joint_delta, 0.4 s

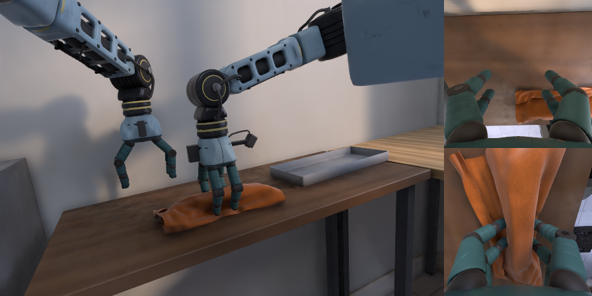R joints 83 -5 -106 76 -93 73 92, 405 101 19, 0 0 -100, -99 16 0, 30, tips 19 -23 131, 19 23 131, -19 23 131, -19 -23 131. L joints 98 36 -116 82 -80 70 -56, 539 203 73, 0 0 -100, -16 -99 0, 84, tips 19 50 131, 19 -50 131, -19 -50 131, -19 50 131. Torso joints 642. Base. Camera -17 326 216, 85 -49 -18, -51 -85 -11

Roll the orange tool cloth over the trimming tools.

R500500500499500500500502t500497501i500502500m500501499r500498499 Lt500500500i500500500m500500500r500500500 B500500500
